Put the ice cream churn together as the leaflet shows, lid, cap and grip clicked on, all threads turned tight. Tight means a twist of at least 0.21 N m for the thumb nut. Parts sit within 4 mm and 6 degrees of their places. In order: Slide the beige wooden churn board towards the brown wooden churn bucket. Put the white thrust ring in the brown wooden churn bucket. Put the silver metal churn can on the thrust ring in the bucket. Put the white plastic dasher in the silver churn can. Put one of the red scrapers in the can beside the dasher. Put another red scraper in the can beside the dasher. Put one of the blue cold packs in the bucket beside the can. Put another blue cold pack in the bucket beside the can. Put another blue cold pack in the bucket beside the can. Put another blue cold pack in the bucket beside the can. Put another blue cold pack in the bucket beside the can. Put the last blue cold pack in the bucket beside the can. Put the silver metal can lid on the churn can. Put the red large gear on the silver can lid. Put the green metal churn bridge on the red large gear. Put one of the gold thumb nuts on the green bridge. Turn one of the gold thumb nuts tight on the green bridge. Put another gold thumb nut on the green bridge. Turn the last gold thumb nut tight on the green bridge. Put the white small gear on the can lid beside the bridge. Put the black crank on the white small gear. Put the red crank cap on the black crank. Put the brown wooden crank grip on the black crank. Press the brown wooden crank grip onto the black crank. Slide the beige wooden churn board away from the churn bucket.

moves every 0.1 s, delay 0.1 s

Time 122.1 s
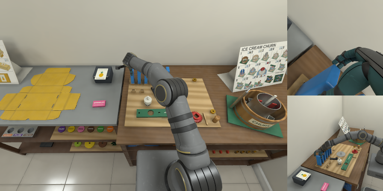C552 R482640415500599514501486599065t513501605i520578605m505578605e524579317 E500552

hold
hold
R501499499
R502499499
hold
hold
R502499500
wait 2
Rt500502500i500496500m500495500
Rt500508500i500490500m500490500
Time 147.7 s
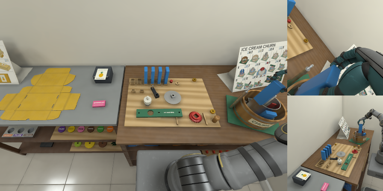C552 R649601345498599513481487597043t512511604i521566605m505566605e593571271 E500552

R499509501
hold
hold
hold
hold
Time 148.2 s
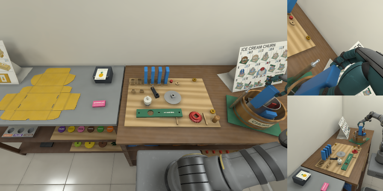C552 R649609345498599513481487597043t512511604i521566605m505566605e594572269 E500552

hold
R499499501
R498499501
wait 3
R500502501499501500500
R500506502
R500514502
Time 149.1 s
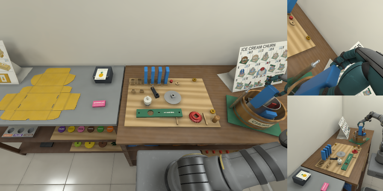C552 R649609345498599513481487597043t512511604i521566605m505566605e594571269 E500552

R499521501500501499500
R500527500
R499528500
R500529501
R499528501
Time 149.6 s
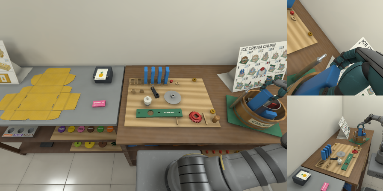C552 R649618345499599512482488598043t512511604i521566605m505566605e594572268 E500552

R499524501
R499518500
R500511500
hold
hold
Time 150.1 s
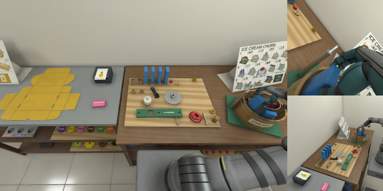C552 R649628345499599512482488598043t512511604i521566605m505566605e596574267 E500552

hold
hold
R499501501
R499503501
R499505501
R500505501
